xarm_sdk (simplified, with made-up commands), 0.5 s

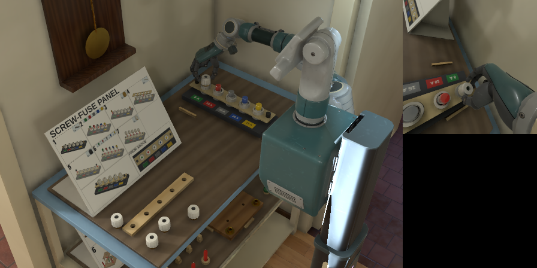R 655 -376 105, 0 1 -100, 74 67 1, 35, tips 15 22 124, 24 72 126, 6 73 125, -10 40 66, -22 40 59. Base. Camera -354 931 1309, 46 -58 -67, -79 -62 0
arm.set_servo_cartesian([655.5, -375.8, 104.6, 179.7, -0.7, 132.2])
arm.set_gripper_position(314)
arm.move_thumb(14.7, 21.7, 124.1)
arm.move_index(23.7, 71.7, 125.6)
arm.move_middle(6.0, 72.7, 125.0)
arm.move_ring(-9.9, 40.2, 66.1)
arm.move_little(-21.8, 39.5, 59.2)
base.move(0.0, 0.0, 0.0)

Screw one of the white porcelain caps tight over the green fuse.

arm.set_servo_cartesian([655.6, -376.3, 102.5, 180.0, -0.4, 145.6])
arm.set_gripper_position(116)
arm.move_thumb(17.1, 41.8, 119.3)
arm.move_index(22.7, 62.7, 123.8)
arm.move_middle(6.0, 63.5, 122.8)
arm.move_ring(-9.9, 40.2, 62.0)
arm.move_little(-20.8, 39.5, 56.2)
